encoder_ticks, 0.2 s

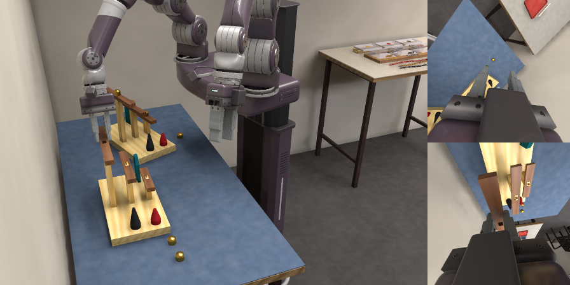R joints -19 40 12 86 31 33 100, 515 33 255, 10 33 -94, -96 28 0, 23. L joints 35 1 15 124 -2 21 77, 352 394 361, 27 20 -94, 90 31 32, 46. Torso joints 812. Base. Camera 901 1131 845, -51 -71 -48, -81 58 -1
1834,2508,2183,3027,2398,2427,3188,23,2443,2060,2217,3459,2030,2283,2918,46,812,0,0,2048

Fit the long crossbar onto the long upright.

1833,2511,2184,3025,2400,2425,3187,0,2443,2060,2217,3459,2030,2283,2919,46,812,0,0,2048
